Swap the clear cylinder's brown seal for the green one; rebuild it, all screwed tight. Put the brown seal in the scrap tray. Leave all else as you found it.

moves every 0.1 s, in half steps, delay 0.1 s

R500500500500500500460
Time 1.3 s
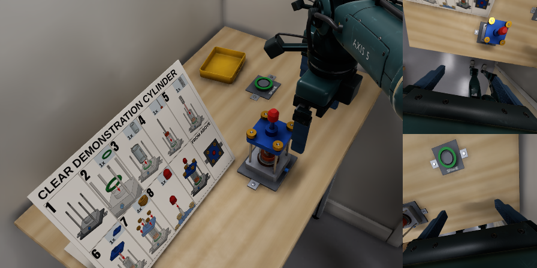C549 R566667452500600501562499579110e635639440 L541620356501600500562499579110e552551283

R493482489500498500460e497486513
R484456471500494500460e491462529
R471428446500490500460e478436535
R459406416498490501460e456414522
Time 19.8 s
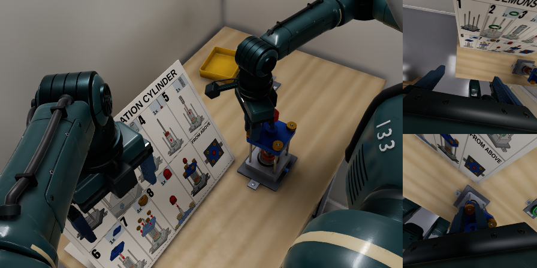C549 R519664389501600500453500588022e579604433 L464620320501600500564499577110e472551247

R499500498500384500500
R499500498500386500500
R499500498500386500500
R499500498500384500500e496484501
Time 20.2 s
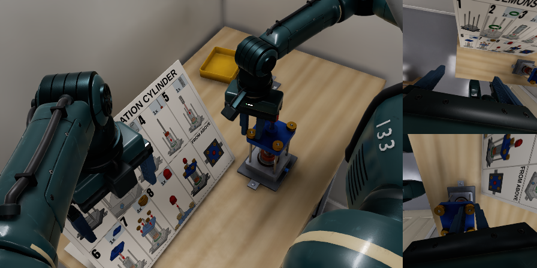C549 R519664389501600500402501520022e579602433 L464620320501600500564499577110e472551247

R499500498500384500500
R501500498500384500500
R501500498500384500500
R501500498500384500500e498490501
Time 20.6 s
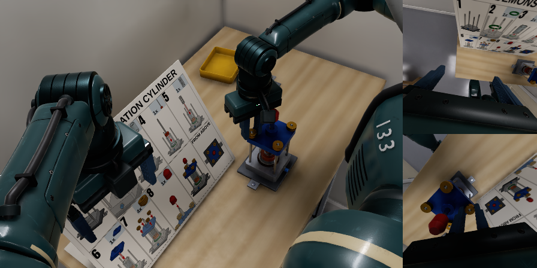C549 R519664389500600500416500446022e579600433 L464620320501600500564499577110e472551247

R501500498501384502500
R502500499502384501500
R502500499502384499500e498488501
R502500499502394499500
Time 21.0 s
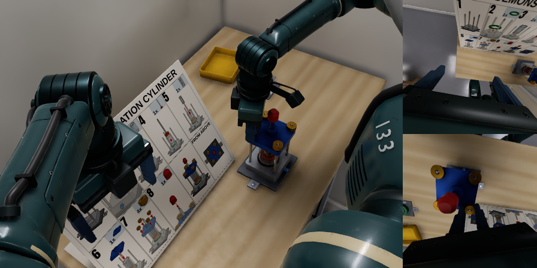C549 R518663389499600500489500401022e578598433 L463620320501600500564499577110e472551247

R502500499502434499500
hold
hold
R502500499502500499500
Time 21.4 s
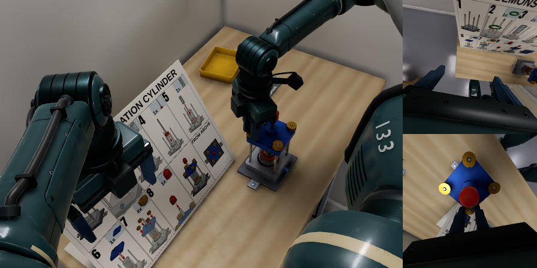C549 R518663389499600500539500408022e578597434 L463620320501600500564499577110e472551247

hold
R502500499500500500515
R502500499500500500506
R501500502502502499500
hold
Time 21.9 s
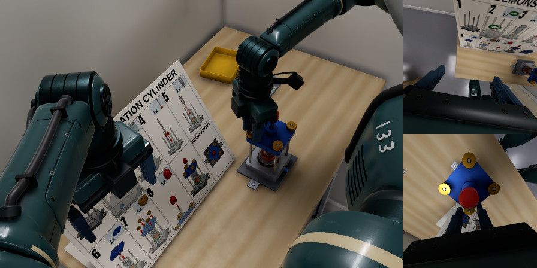C549 R519663389499600499540500408035e579597434 L464620320501600500564499577110e472551247

hold
hold
R500500500500548500500
R500500500500598500500
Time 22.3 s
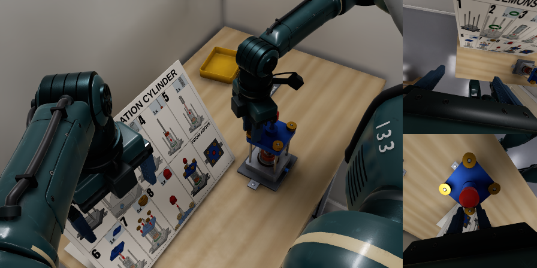C549 R519664389500600500525500403028e578597433 L464620320501600500564499577110e472551247

R500500500500614500500e500502500
R498500501498614501500
R498500501498614501500
R501500502500616500500
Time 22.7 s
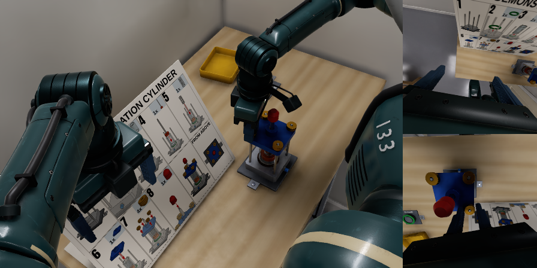C549 R519664389500600500442500419028e578599433 L464620320501600500564499577110e472551247

R501500502500616500500
R500500500500614500500e500504500
R502500499500614500500
R499498498500616500500
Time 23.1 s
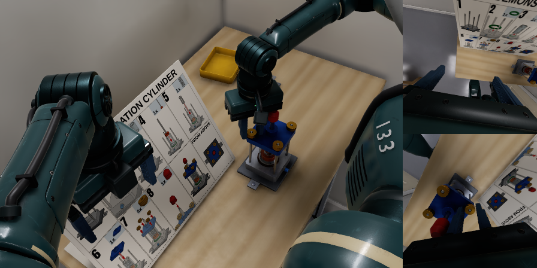C549 R519663389500600500402500482028e579600433 L464620320501600500564499577110e472551247

R500500500500616500500
R500500500500614500500
R500502500498614501500
R500500500498616501500e501510498
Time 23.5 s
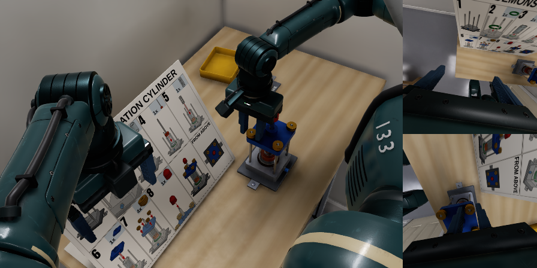C549 R519663389500600500424500565028e579603433 L464620320501600500564499577110e472551247

R500500500500616500500
R500500500500614500500
R500500500498614501500e502506499
R500500500500614500500
